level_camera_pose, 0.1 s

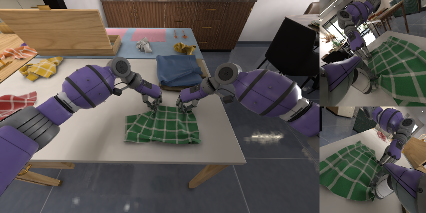R 116 433 339, 0 100 0, -99 -1 14, 0, tips 12 49 119, 19 55 125, 3 58 125, -12 51 122. L -29 431 362, 5 100 0, -100 5 0, 0, tips 17 -39 123, 21 -54 126, 4 -51 125, -12 -47 122. Base. Head 0 50. Camera 1247, 0 77 64, 100 0 0
R529608335500600500401499514000t500500500i500500500m500500500r500500500 L493608341505600500400505500000t500500500i500500500m500500500r500500500 B500500500 E500500

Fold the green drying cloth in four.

R529609335500600500401500514000t507521488i501480491m501490496r500501500 L493609341505600500400505500000t503466482i498525487m500511495 E501499
